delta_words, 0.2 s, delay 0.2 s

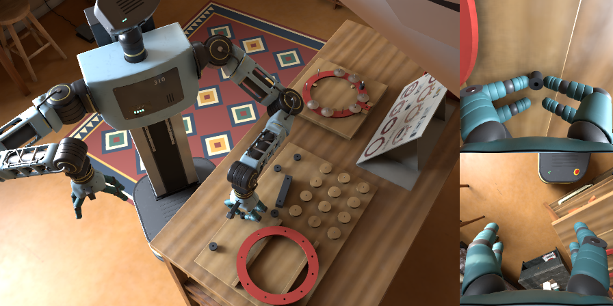R -439 1033 596, 0 100 0, 92 0 39, 112, tips 19 -66 131, 19 66 131, -19 66 131, -19 -66 131. L -39 1243 654, 0 100 -1, -85 0 53, 16, tips 19 16 109, 19 -17 109, -19 -16 109, -19 16 109. Base. Camera 1248, -6 81 58, 100 7 0

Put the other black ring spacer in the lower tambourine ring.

R right 0 tipaway 0t500500500r500500500 L up 13 tipaway 0 close 16t500497499i500504498m500504498r500496498 B500500500
